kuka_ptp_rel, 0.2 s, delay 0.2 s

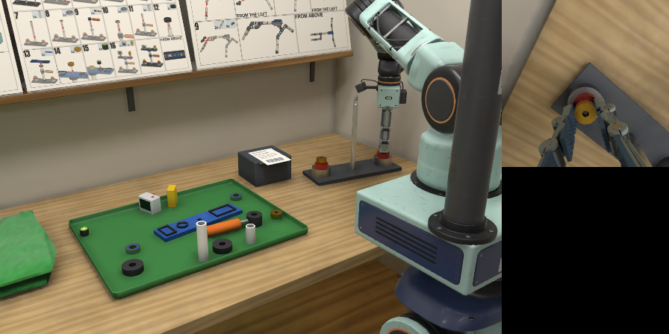R joints 14 69 -46 64 48 65 75, 546 -379 77, 1 0 -100, -71 70 0, 27. Torso joints 438. Base. Camera -451 705 568, 79 -49 -36, -53 -85 -2

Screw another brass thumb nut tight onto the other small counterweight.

PTP_REL {A1 -0.01, A2 -0.03, A3 0.00, A4 0.05, A5 -0.01, A6 -0.02, A7 -0.02}
GRIP(51.9)
